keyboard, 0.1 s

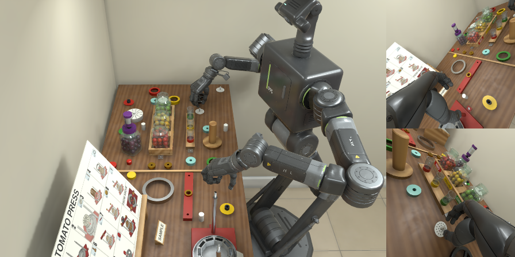R 38 1138 1604, -1 100 0, -84 -1 -54, 20, tips 15 29 124, 24 64 125, 7 64 125, -10 41 66, -21 39 59. L 94 983 924, 0 100 0, 91 1 -42, 60, tips 15 -9 124, 24 -85 125, 6 -85 125, -10 -40 66, -21 -39 59. Base. Camera 1191, 0 63 78, 100 0 0

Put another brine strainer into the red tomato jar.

R> f1 L> x1
